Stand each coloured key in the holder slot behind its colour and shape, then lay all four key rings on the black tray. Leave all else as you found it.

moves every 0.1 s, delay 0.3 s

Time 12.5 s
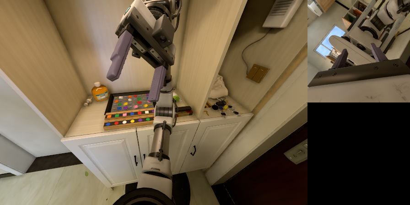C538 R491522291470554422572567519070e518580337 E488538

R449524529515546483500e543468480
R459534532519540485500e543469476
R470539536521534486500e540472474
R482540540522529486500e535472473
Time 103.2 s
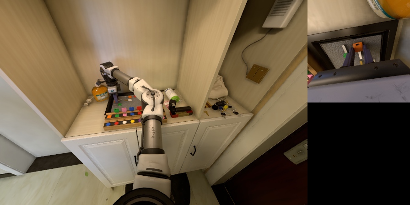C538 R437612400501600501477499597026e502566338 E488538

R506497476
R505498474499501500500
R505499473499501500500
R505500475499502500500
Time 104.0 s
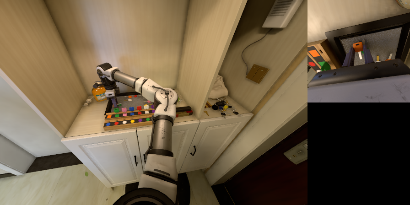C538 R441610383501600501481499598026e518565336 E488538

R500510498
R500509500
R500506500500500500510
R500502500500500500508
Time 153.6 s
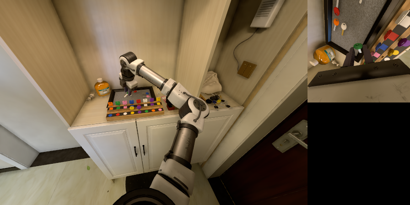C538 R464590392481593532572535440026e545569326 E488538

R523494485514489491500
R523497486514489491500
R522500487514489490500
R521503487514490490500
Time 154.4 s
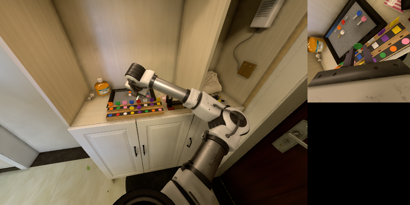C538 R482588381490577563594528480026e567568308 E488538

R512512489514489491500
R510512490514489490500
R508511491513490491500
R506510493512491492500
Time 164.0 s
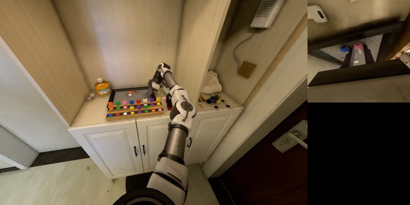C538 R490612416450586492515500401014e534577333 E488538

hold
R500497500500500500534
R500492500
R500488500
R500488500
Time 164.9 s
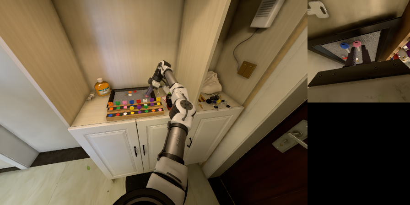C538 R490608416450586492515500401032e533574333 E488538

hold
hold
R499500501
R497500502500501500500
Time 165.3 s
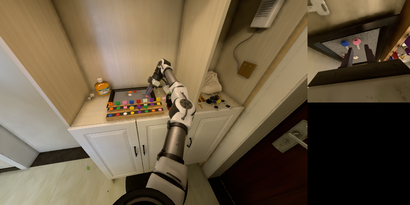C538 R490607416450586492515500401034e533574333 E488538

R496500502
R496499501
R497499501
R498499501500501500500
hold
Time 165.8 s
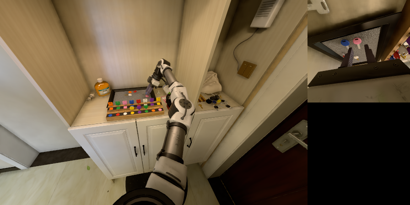C538 R489607417450586493514500401034e532574333 E488538

hold
R494502499
R490504498
R491507499
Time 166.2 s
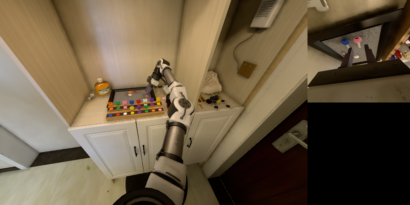C538 R489606417450586493514500401034e531574333 E488538

R497509500
R499510500
R500510500
R500507500
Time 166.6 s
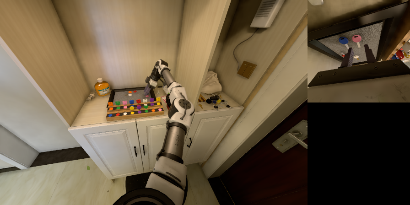C538 R486608417450586493514500401034e532575333 E488538

R501505500
R503502500
R506501500
R507500501
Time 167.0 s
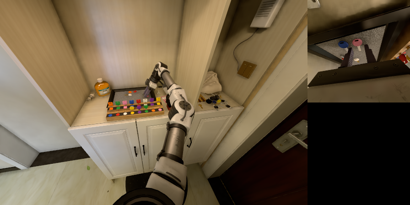C538 R486612417450586493514500401034e532577333 E488538

R507501501
hold
hold
R501500500
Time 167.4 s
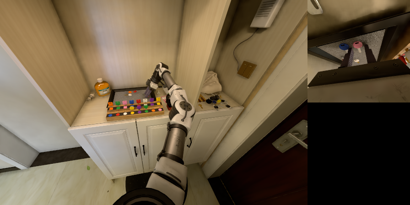C538 R488612417450586493514500401034e533577333 E488538

R501500500500500500466
hold
hold
hold
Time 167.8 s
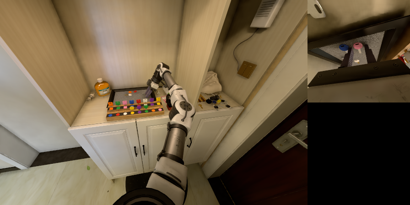C538 R489612417450586493514500401034e533577333 E488538

hold
hold
hold
hold
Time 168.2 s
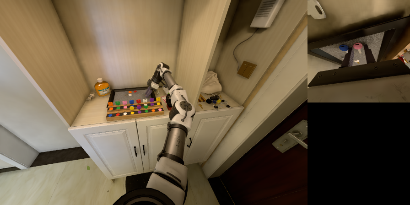C538 R489612417450586493514500401026e533577333 E488538

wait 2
R500498500
R500495500500499500500
R500492500502498499500
R500491499505496497500
R501489497508494494500
R503488495510492492500
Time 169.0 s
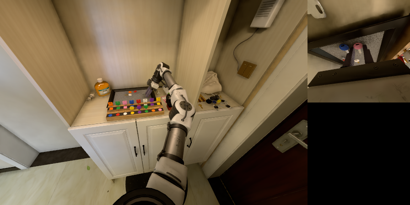C538 R489611417450586493514500401026e533576333 E488538

R504487493512490491500
R506487491513490491500
R507486489513490491500
R507486487513489490500
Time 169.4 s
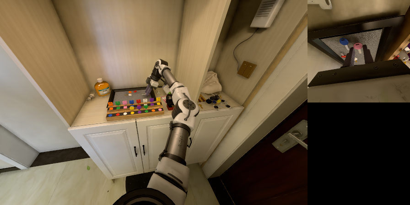C538 R489607416458591499524510403026e539572330 E488538

R507485486513489490500e522492485
R508486485513489490500
R509486484512489491500
R509486484512489491500
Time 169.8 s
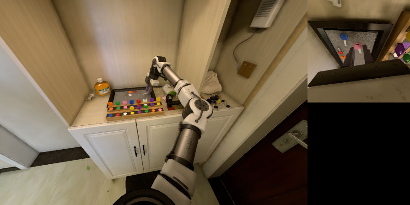C538 R492601411470595512541524412026e548568324 E488538

R509486484513490491500
R509487483513490490500
R509487483513489490500
R510489483513489490500
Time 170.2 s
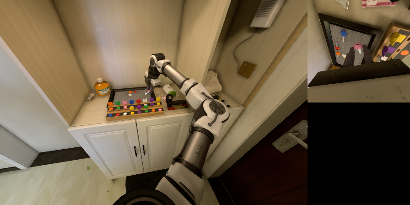C538 R496595405480595525557532425026e557565317 E488538

R510490483513489491500
R510491483513490491500
R509492483513490490500
R509495483513489490500
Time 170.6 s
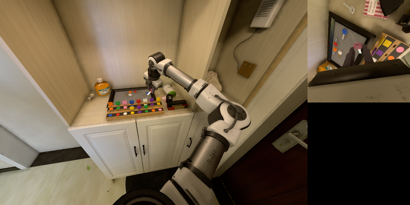C538 R500590398488590541572536441026e566562307 E488538

R510498484512489491500
R510500484512490491500
R509502485513490490500
R508505485513489490500
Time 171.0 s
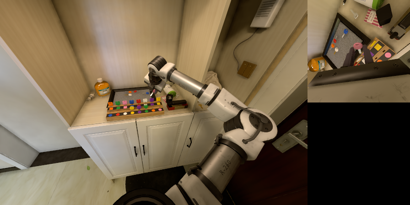C538 R504587391493583556585535460026e574561297 E488538

R509508486513489491500
R509509487513490491500
R508510488513490491500
R506511488513489490500
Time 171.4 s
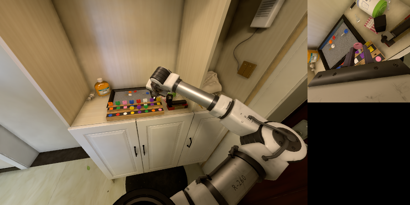C538 R507588385494572569594528479026e581565286 E488538

R506511490513489490500
R506510491513489491500
R505509493513490492500
R504508495512491492500
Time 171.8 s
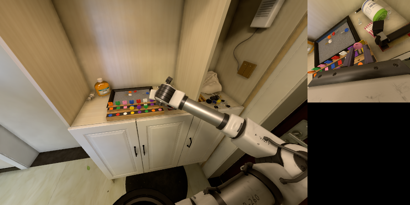C538 R510592380491559581599517498026e586572275 E488538

R502507497509493493500
R501505499506495495500
hold
R500501500501499499500
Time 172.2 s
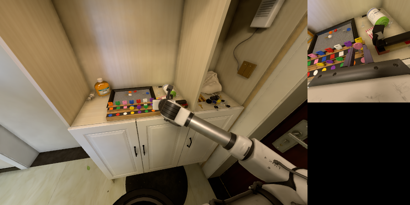C538 R512596377486545588599504514026e589581266 E488538

hold
hold
R501503500
R501505500
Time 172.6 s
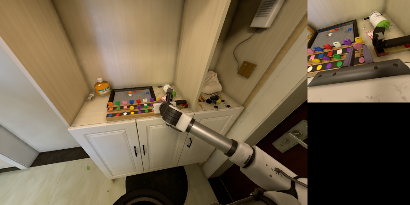C538 R512597377485542589599500517026e589582265 E488538

R501505500
R500504501
R500504500
R500505500
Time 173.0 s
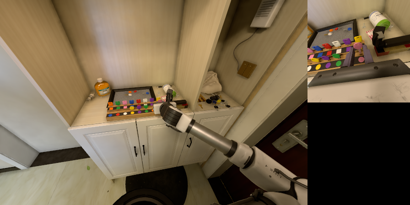C538 R513598377484542589599500517026e589584264 E488538

R500507500e499502500
R500509500
R500509500
R500510500
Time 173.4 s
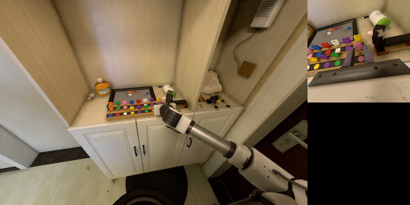C538 R513600377485542589599500517026e589585264 E488538

R500507500
R500505500
hold
R500501500
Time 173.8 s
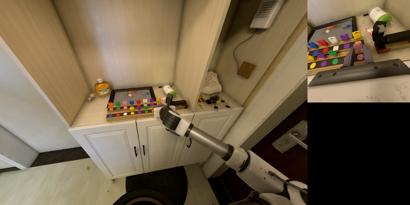C538 R513605377484542589599500517026e589589264 E488538

hold
hold
R500500500500500501510
R500500500500500501509
hold
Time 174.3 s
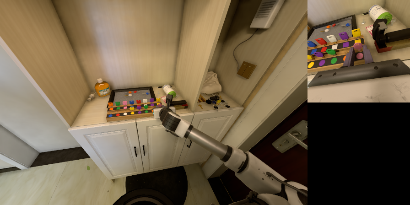C538 R513606377485542589599500517026e589589264 E488538

hold
R501498500498500499500
R501495500496500499500
R500490500493500498500
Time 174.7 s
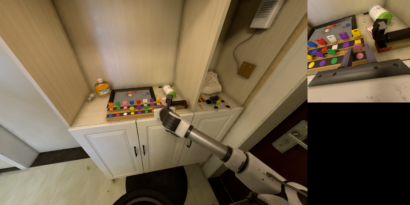C538 R513606377484542589599501517035e589590264 E488538

R499486501488500498500
R499483502484500497500e493444515
R500480504482501497500e489441516
R499479505482500497500
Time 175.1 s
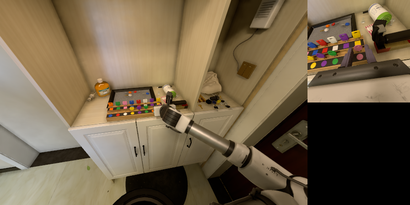C538 R513602377485551585599500517035e588579267 E488538

R499479505482500497500
R499482505484500498500
R498486504489500498500
R499491503493500499500
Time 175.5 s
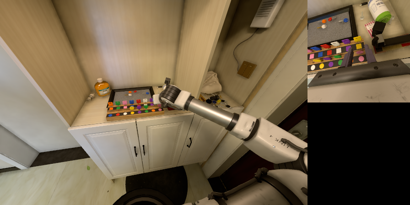C538 R513593379488571569599500517035e583557274 E488538

hold
hold
hold
hold
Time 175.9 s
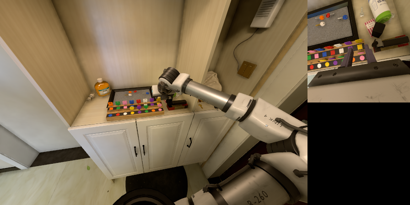C538 R512589380489579560599500517035e580552279 E488538

B501500500
B510500500
B524499500
B536498500
B539498500
B529499500
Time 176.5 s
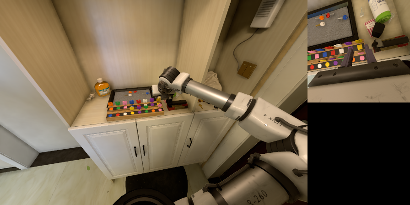C538 R512589380489579561599500516035e579552281 E488538

B513500500
hold
hold
R500500500
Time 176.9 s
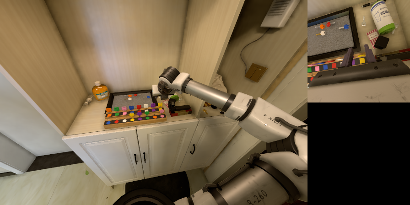C538 R512590380490579560599500517035e580552278 E488538

hold
hold
hold
R497501502499497498500
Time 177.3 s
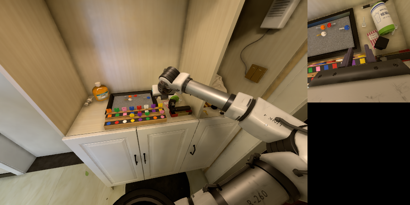C538 R512589380490579561599500516035e580552278 E488538

R494503505497494496500
R491504508495491493500
R489504510494489492500
R487505512493487490500
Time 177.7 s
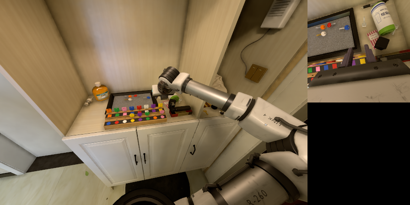C538 R511589381489580559598499519035e579552281 E488538

R485506513492486490500e484504533
R484506514492485489500e482511538
R483507515492485489500e479508537
R482507516492485489500
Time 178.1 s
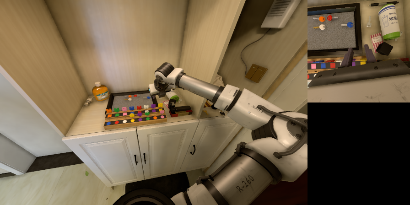C538 R507591385491586550593489535035e573551292 E488538

R481508516492485489500
R481508517492485489500
R480508518492485489500
R480508518492485489500
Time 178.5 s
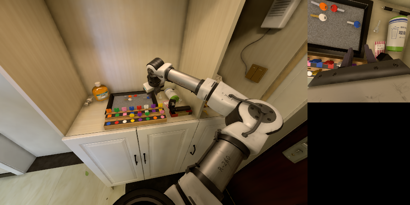C538 R500594391495592538581482556035e564552306 E488538

R480508517492485489500
R480508517492485489500
R480508518492485490500
R480508518493486490500
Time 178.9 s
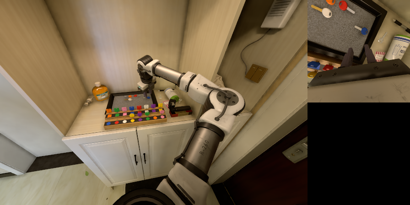C538 R491598398503596526563478574035e549552318 E488538

R481508517493486489500
R481507516493485489500
R482507516492485489500
R483508516492485489500
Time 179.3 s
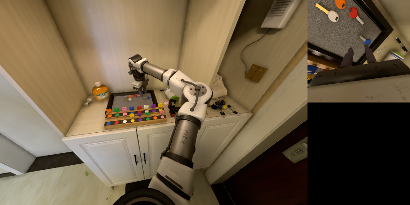C538 R483601405512598517543480588035e532553328 E488538

R483507515492485489500
R485506513493485489500
R486505512493485489500
R489505511493486489500
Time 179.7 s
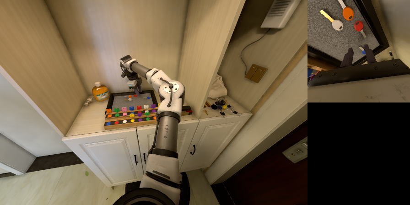C538 R476604412525596509520486597035e513556335 E488538

R490504509493487490500
R493503506495490493500
R496501504497493495500
R499501502499496497500
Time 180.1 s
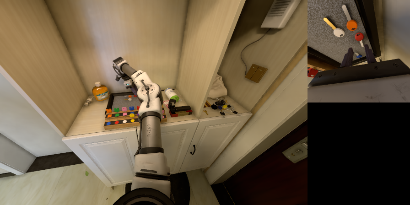C538 R471606417538592505498495600035e493561337 E488538

hold
hold
R500499500500500500500
hold
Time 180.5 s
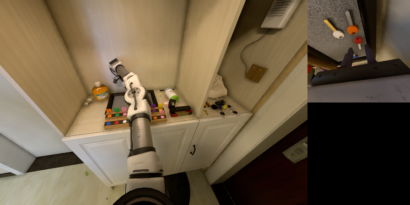C538 R469607418543590505489500599035e488562337 E488538

R500500500
hold
hold
hold
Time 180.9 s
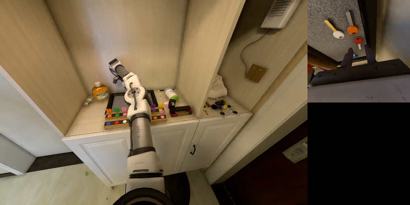C538 R469607418543590505489500599035e488562336 E488538

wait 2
R500506500500503500500
R500512501500505500500
R500514502
R500510501
R500507500
R500504500
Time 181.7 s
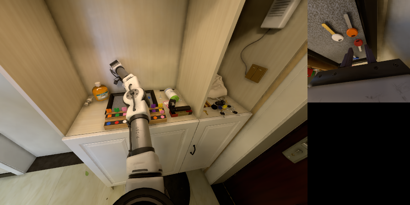C538 R469611418543590503493500600035e486565337 E488538

hold
R500501500
R500500500500500500466
hold
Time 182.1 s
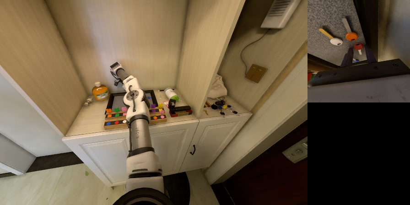C538 R469613418543590503493500600035e486566337 E488538

R500500500
hold
hold
hold
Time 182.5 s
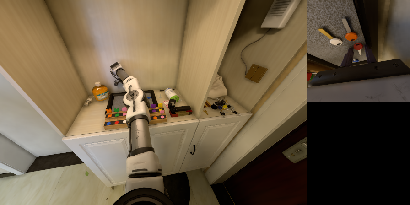C538 R469613418544590503493500600026e486566337 E488538

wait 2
R500498500
R500495500501501501500
R500493500502502503500
R500492499504504505500
R499491496506506508500
R498490493508508511500
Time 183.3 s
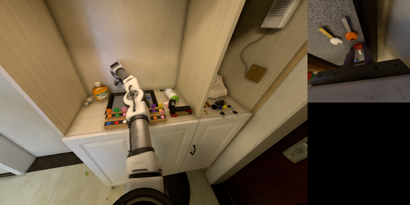C538 R469611418542591504494498600026e488565337 E488538

R497490489510509513500
R496490486510510513500e548482492
R495490483510511514500
R494490482510511514500
